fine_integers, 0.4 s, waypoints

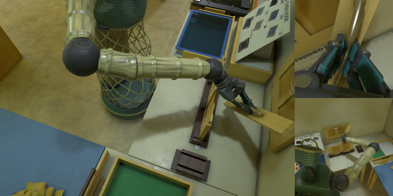R 952 -106 255, 84 17 -52, -10 -89 -45, 10. Camera 952 -695 1003, -37 38 -85, 71 70 0
95161,-10622,25523,-24184,4367,-12864,1013

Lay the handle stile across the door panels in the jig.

93278,-9147,30143,-23205,142,-17169,568
